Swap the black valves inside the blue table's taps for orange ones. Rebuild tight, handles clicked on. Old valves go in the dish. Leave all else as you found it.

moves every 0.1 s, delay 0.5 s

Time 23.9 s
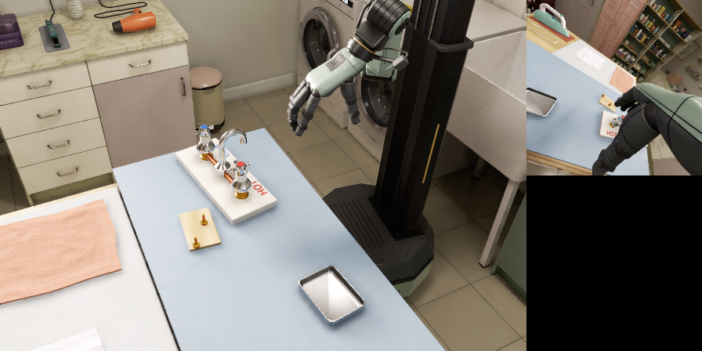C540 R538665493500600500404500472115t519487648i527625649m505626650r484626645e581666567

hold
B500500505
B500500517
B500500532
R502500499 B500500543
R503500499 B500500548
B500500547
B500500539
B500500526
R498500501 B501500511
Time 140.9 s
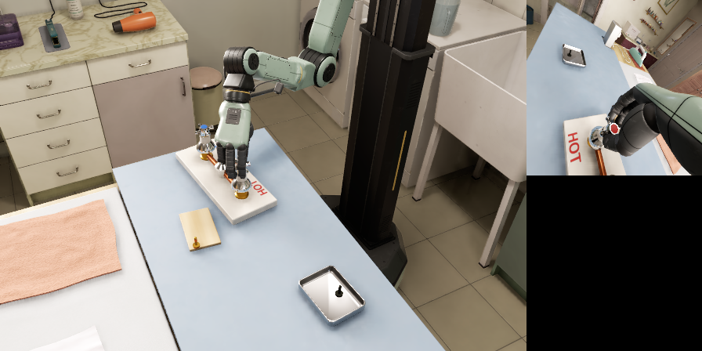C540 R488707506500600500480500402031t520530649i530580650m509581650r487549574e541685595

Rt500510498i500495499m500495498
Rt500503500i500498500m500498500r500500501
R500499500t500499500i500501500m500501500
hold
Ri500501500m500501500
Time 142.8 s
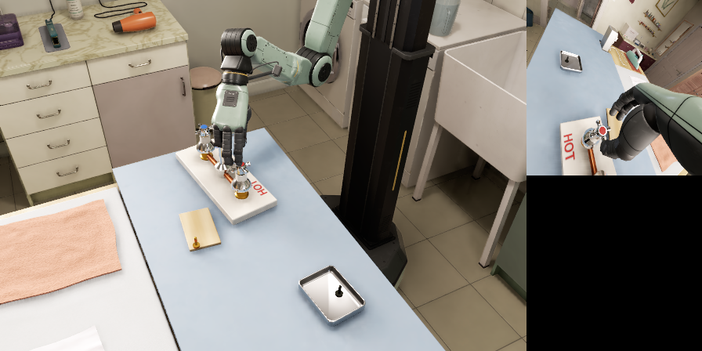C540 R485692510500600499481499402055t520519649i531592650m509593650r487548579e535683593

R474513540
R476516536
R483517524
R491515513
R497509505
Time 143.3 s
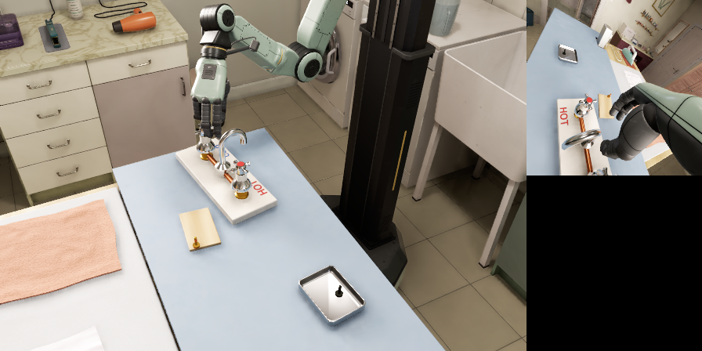C540 R470691533500600499481499402055t520519649i531592650m509593650r487548580e530683602

hold
hold
R500508500t500502500i500497500m499497500
R500515501t500505500i500494500m499494500
R501516501
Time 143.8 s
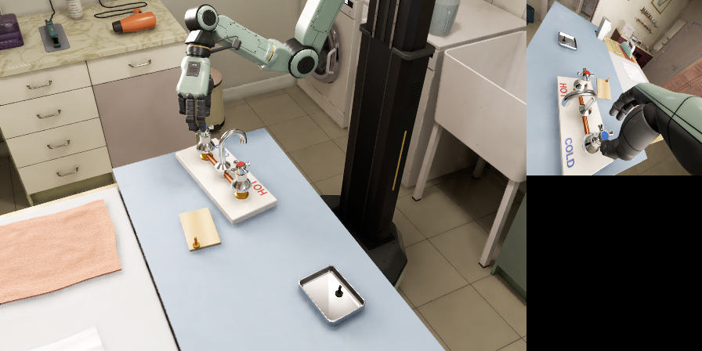C540 R460699547500600500481500402055t520519649i531592650m509593650r487548580e529684608

R501513500t500505500i500494500m500494500
R500509500t500504500i500494500m500494500
R500506500t500504500i500494500m500494500
R500503500t500504500i500494500m500494500
Rt499504500i500494500m500494500
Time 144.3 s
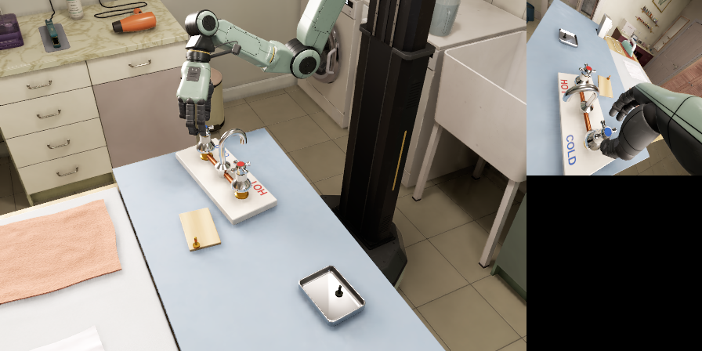C540 R460704547500600500481500402048t520522649i531588650m508589650r487548580e532685609

Rt499505500i500499500m500499500
Rt500508498i499495498m500496498
Rt502523494i498488496m500489495r500500497
Rt504536487i498480493m499482492r500500496
Rt504538486i498479493m499481492
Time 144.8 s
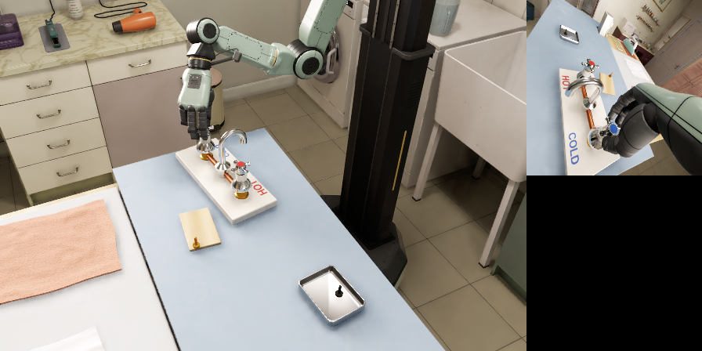C540 R460707547500600500480500402033t520528649i531580651m508580651r487548580e533686609

Rt504538486i498478493m499480492r500500496
hold
Ri498479493r500500497
Rr500501497
hold
Rr500501497
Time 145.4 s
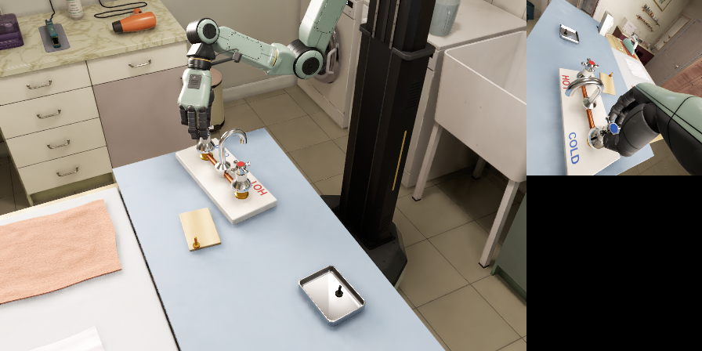C540 R460708547500600500480500402028t520531648i530578650m509579650r487548575e533686609

R500499500
R500493500r500501497
R500487500
R500489500
Rt504538485r499502499
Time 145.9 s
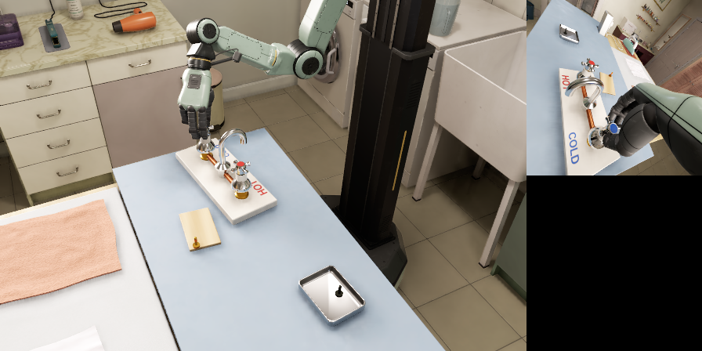C540 R460708547500600500480500402028t520531648i530578650m510578650r487549571e533686609

R500499500t505536486i498481494m498482493
hold
R500499500500501500500t504533488i498483495m498484494
R498495496500503500500t504528490i498487496m499488495
R494492489500506500500t504524492i498489496m499490496
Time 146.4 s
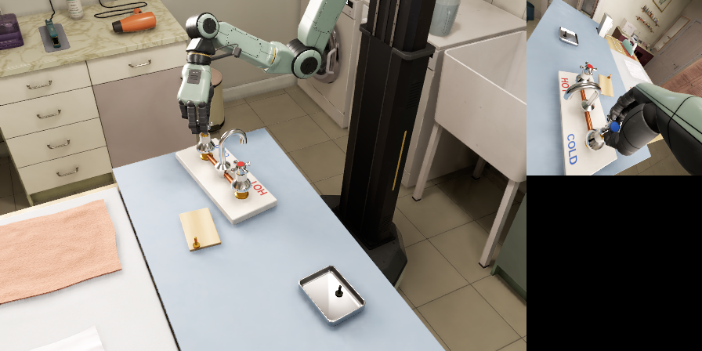C540 R460704547500600500481500402020t520536647i530574649m509574648r487551567e531685609

R487498476500510500500t503521494i498490497m500492497
R482507465500513500500t503519495i498491497
R479513460500514500500t502518495m500493497
R478516460500514501500t502517496i498492498m499494498
R480521462500514501500t502516496
